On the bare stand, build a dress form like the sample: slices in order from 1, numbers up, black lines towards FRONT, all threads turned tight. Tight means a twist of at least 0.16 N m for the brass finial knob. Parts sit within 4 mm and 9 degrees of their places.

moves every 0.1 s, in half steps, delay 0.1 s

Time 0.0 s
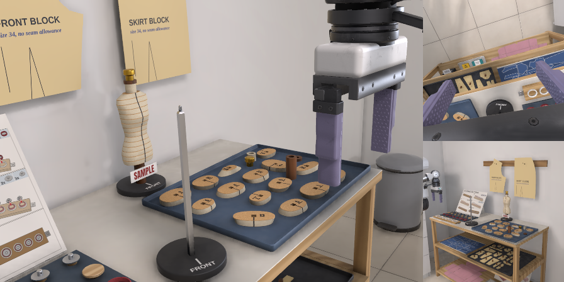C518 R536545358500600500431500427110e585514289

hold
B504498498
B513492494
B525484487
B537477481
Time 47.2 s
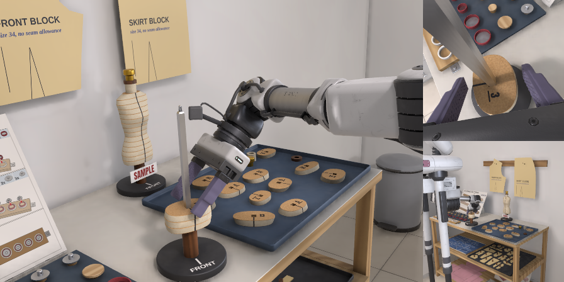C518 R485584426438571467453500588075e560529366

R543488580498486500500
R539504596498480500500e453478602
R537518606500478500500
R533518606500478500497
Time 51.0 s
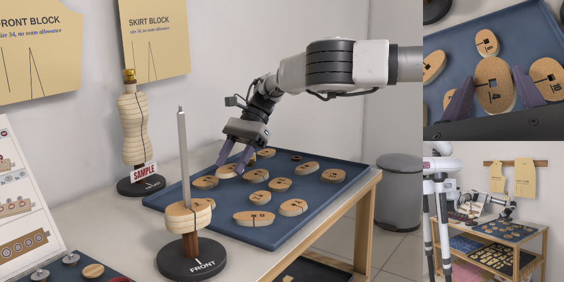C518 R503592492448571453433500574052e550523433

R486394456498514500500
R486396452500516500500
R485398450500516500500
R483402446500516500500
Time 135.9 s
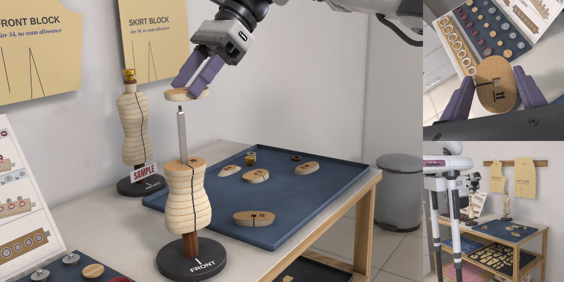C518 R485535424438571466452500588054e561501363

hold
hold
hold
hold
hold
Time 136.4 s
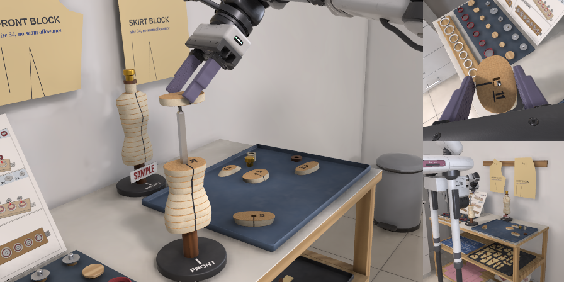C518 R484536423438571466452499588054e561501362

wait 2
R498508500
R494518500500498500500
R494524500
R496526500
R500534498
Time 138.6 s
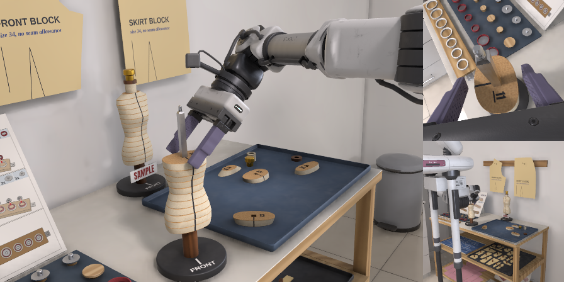C518 R483563423438571466451499587074e558514362

R532476530
R543478550502498498500
R547494574502494494500e461468554
R547512590504490492500e451456576
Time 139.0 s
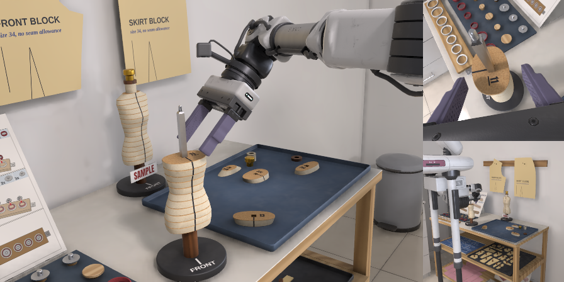C518 R491558430439572466450499587074e554510367

R543526598504488490500e447454591
R541532598506488490500e449474593
R541534598506488490500e455476598
R541536598508490490500e459496598
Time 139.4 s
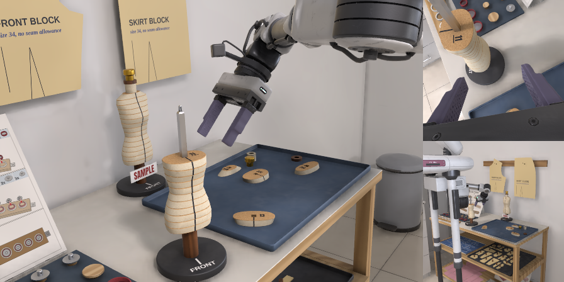C518 R499564451447577464443499582074e543503387

R539538600508490490500e465496598
R539540598508488490497e471498600
R537542596506490490500
R537544596506492492500
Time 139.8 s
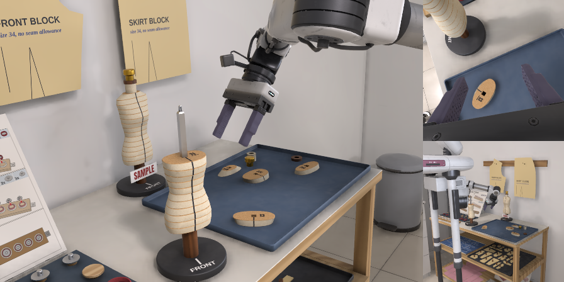C518 R507572471455582464436499577074e536504408

R537546594504496496497e487508600
R537546594502498498500e493506602
R535546592e497520600
R535552590e499538594
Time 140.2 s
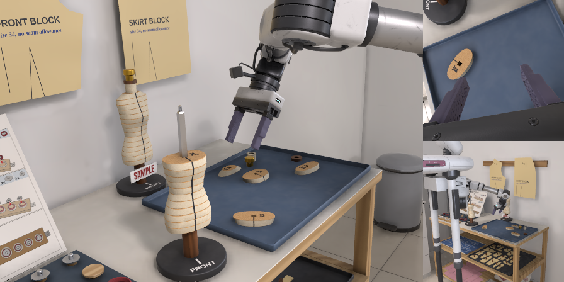C518 R515581491459584464434500575071e534508429

R533554588e503546590
R535558586e509546588
R533560578e513548580
R527556564e515542568
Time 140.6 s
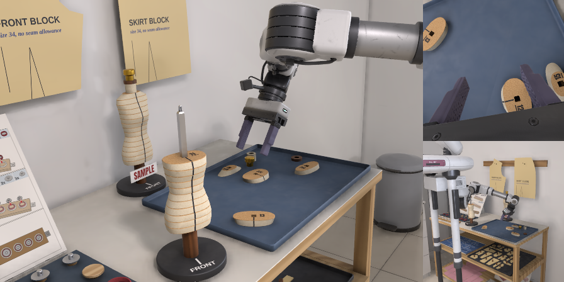C518 R522593510459584464434500575071e536517448

R518542544
R510528526
R506514512
hold
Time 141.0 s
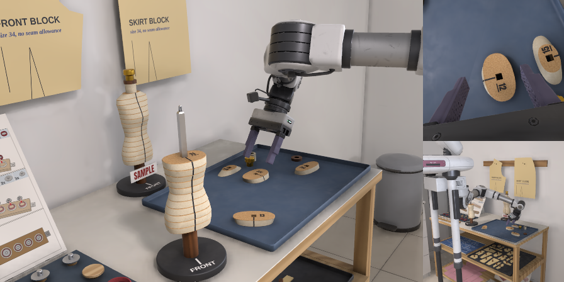C518 R525601518459584464434500575071e538522455

hold
hold
R496506496500498500500
R490516494500496500500
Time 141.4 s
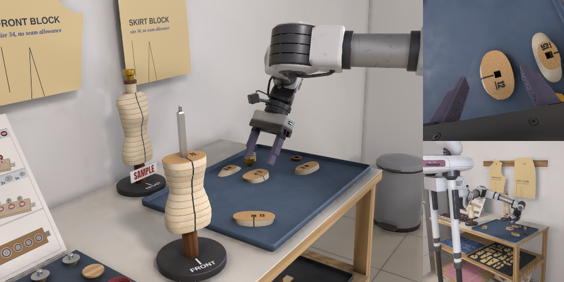C518 R525602518459584464434500575071e538522455

R486530490500492500500
R486540488502492500500
R490538492
R496526496500498500477
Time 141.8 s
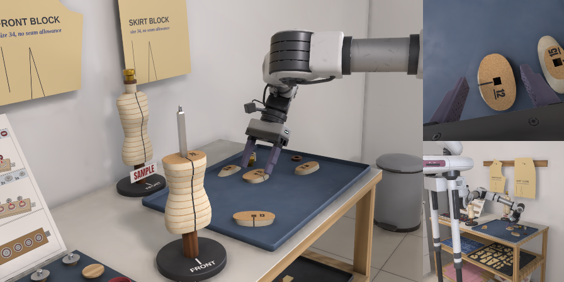C518 R522609516460584463431499572071e537526454

R500516500
R500510500
hold
hold
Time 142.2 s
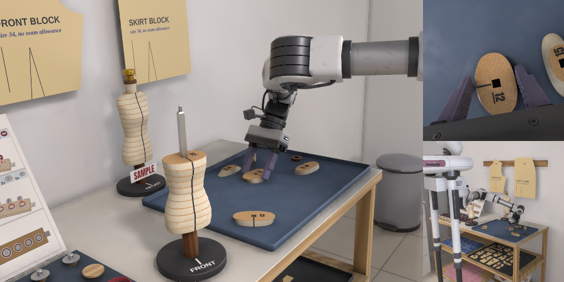C518 R522611516461584462430500572054e538528455

R500500500
hold
hold
R500500500500500500496
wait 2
R500488500
R500472498
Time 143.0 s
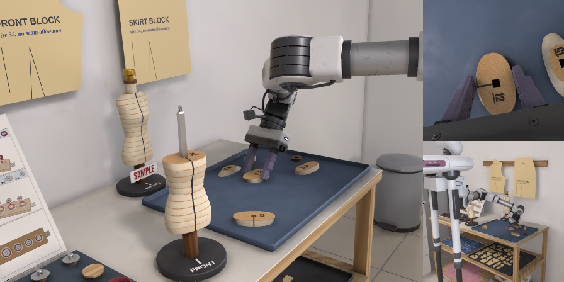C518 R522611516461584462430500572051e537527455

R496444492
R492424482500502500500
R486408470500506500500
R482404458500510498500
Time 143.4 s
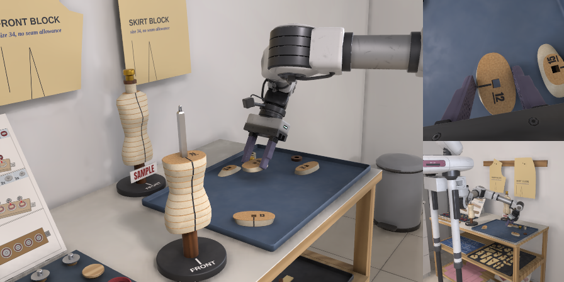C518 R521599513460584463431499573051e536518449

R479404450498512500500
R477406446498512500500
R477408444498512500500
R475410440500512500500
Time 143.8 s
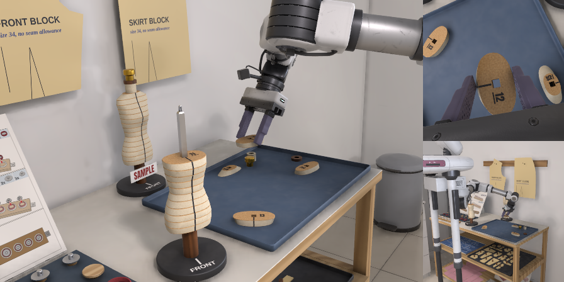C518 R517579503457584467438500578051e535504434

R473414436500512500500
R471416434500512500500
R471420432498512500500
R469422430498512500500
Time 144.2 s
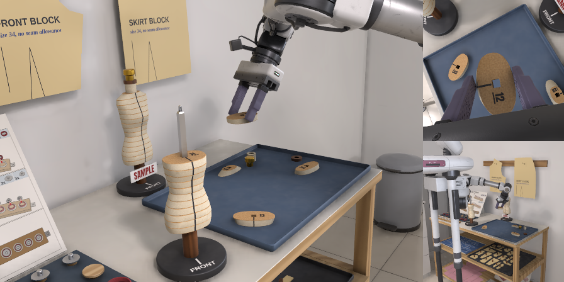C518 R511560489454584471445499584051e539493416

R467426426500510500500
R465428424500508500500e531472412
R463434420500506500500e523498416
R463440416e519516420
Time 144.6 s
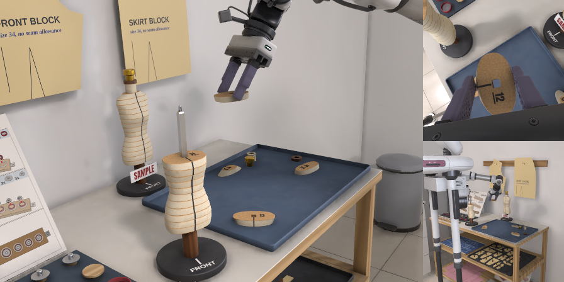C518 R504545474452584474451499587051e545488398

R461448412e527508424
R459454408e535498428
R459462406e533508430
R457474402e531520430
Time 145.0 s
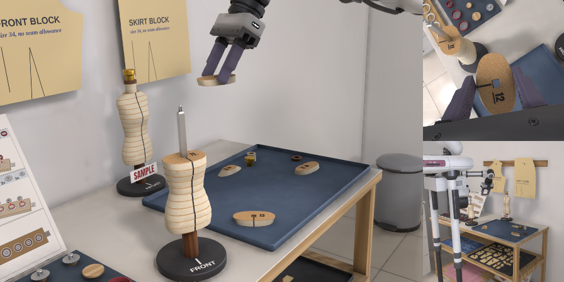C518 R496534455452584474452499588051e551489382

R453488400e533522434
R453500400
R459514410
R465522420
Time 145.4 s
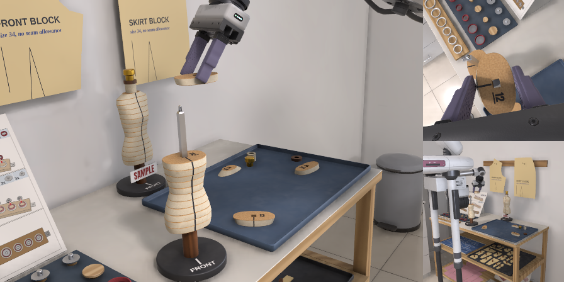C518 R487532434452584474452500588051e558494369

R475522442
R484514466
R494508486
R498504496
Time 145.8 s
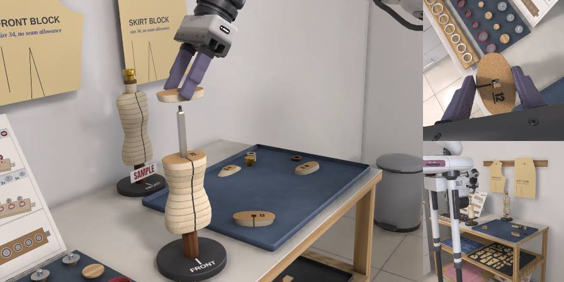C518 R483536423452584474452500588051e561497364

hold
hold
R500508498500502500500
R500518498
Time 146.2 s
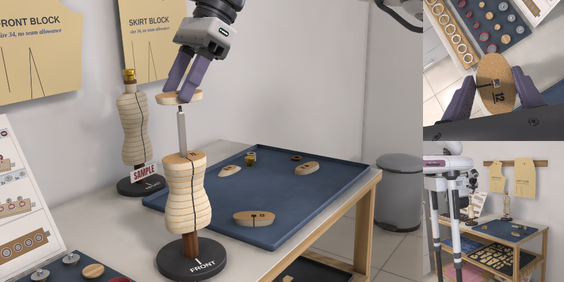C518 R483537423452584474452500588051e561497364

R500524498
R500526498
R500530498
R500538500
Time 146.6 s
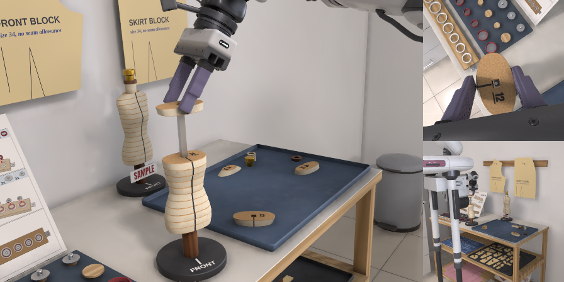C518 R483542422452584475453500588051e561500363

R498554500
R500568500
R498564500
R498552500500500500519
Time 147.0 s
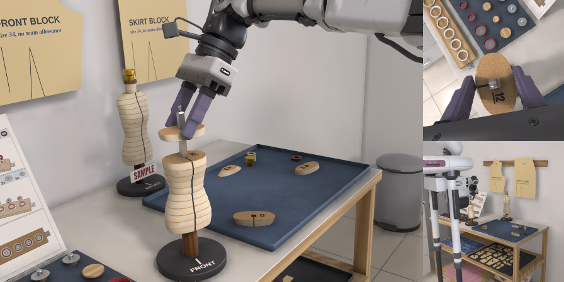C518 R483554423452584474453500588053e560505362

R500538500
R498528500
hold
R500502500
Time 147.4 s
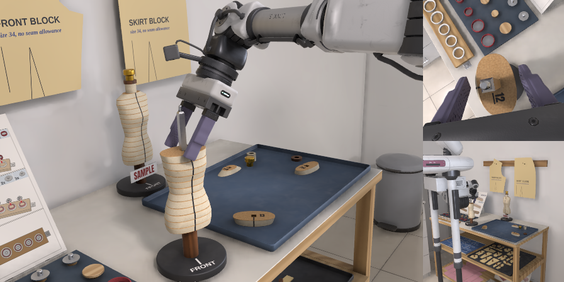C518 R482560423452584474453500588071e559508362

hold
hold
R500500500
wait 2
R508492504
R516482508
R534468518500502500500
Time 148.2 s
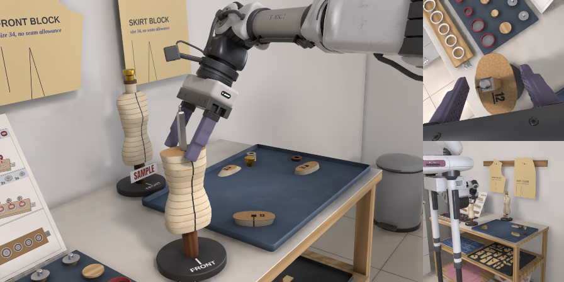C518 R483559423452584475453500588071e560507362

R550462529500504500500
R564480543500512500500
R571512555500520500500
R567546559500526500500
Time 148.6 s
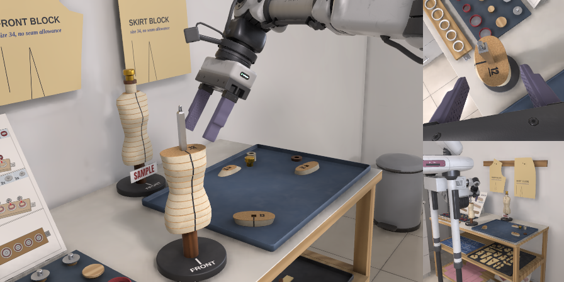C518 R494554430450584478458499591071e561504362

R557568555500528500497
R547582550500530498500
R542586548500530498500
R538588546500530500500
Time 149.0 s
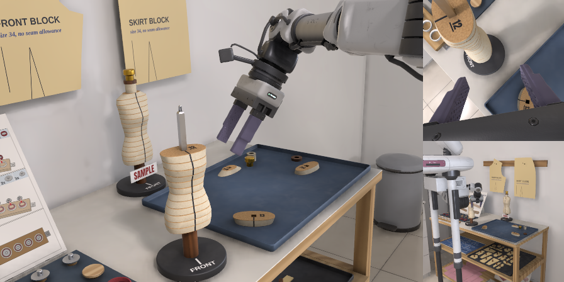C518 R506568442447584488478500598071e558512362

R538590546500528500500
R536592544500528500500
R534592542500528500500
R532584538500524500500
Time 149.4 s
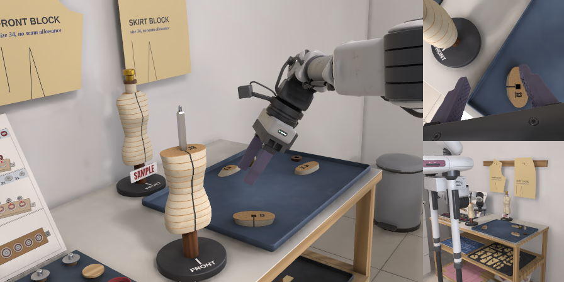C518 R514587452445584499498500600068e554522365

R530572534500518500500
R524550526500510500500
R514532516
R506514506
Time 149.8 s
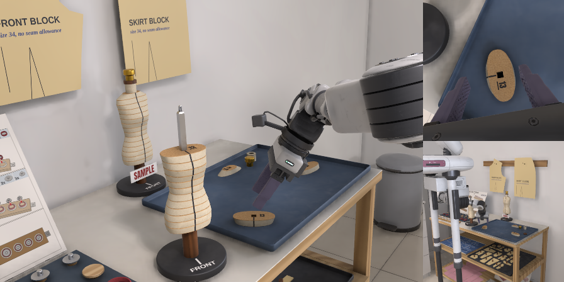C518 R519600458445584505510500600068e551529368

R502504502
hold
hold
R494506500
R486514502500502500500
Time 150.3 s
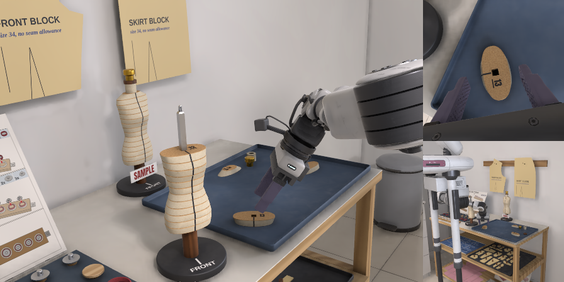C518 R520602459446584505510500600068e551530368

R480528504
R478536504
R484534504
R492526502500502500475
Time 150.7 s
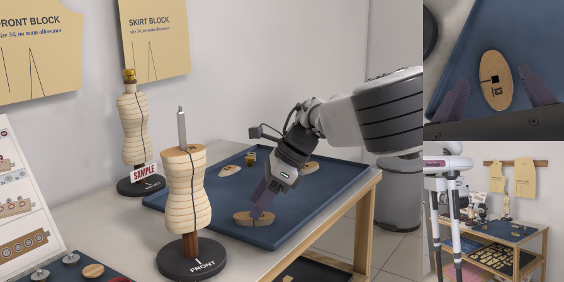C518 R516608459446584506510500599068e550533370

R498516500
R500510500502500500500
hold
hold
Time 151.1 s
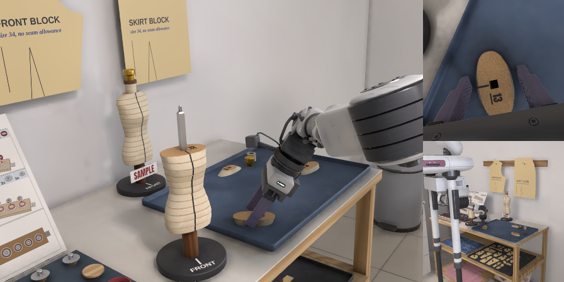C518 R515611460446584506511500599050e551535370

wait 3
R500500500500500500496
hold
hold
R500488500
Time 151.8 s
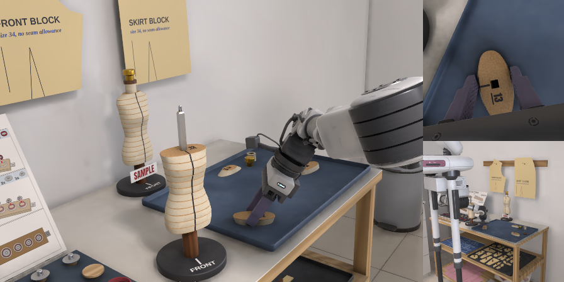C518 R515611460446584506511499599046e551535370

R500472500
R500446498500498500500e500464496
R498424496500496500500e500448498
R494406494500490500500
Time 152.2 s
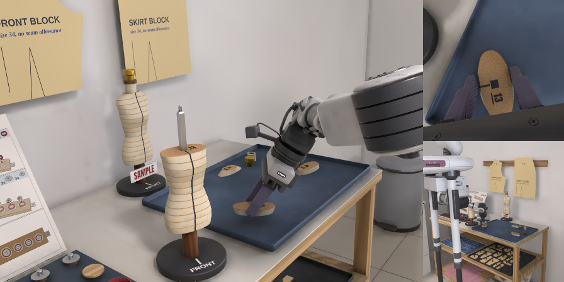C518 R515601459446584506510499600045e551528369

R490396490500486500500
R488392486500480500500
R484394482498478500500
R480396480498478500500
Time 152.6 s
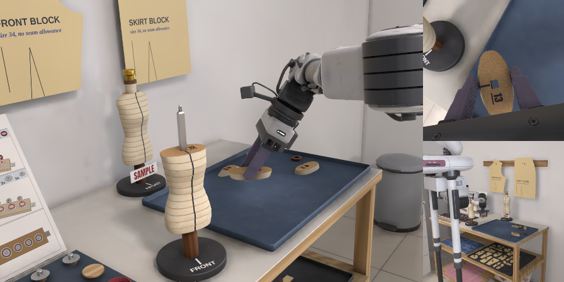C518 R512579456445584498496500600045e552517368

R478396478500478500500
R474396474500478500500
R472400470500478500500
R468402464500476500500
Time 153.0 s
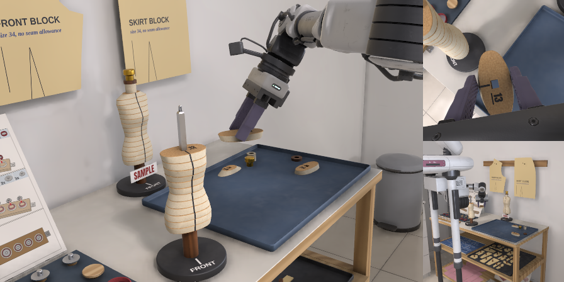C518 R507557451447584490481500598045e554506368

R462406460500476500500
R456412454500478500500
R451420447500478500500
R441436437500478500500
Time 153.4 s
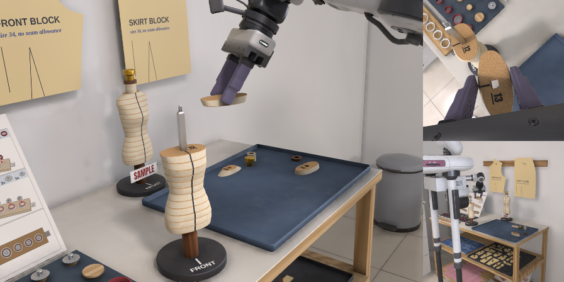C518 R498539441449584481464499593045e558498367

R435456431500478500500
R437486431500484502500
R443508439498488502500
R458518456
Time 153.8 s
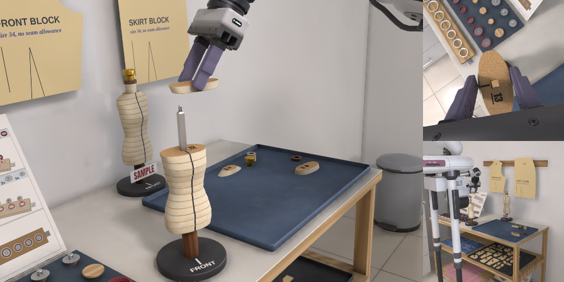C518 R485534427452584475453500588045e560498365

R474514474
R488508488
hold
hold
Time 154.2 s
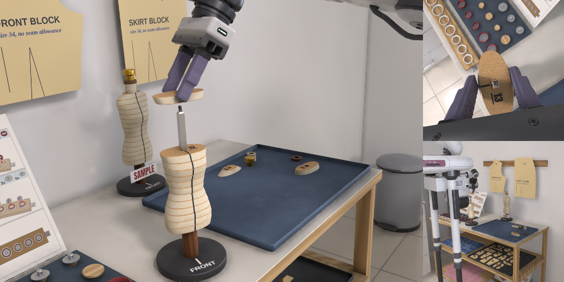C518 R482536423452584474452500588045e560499365

hold
R502508498
R502518498
R502524498
R500526500
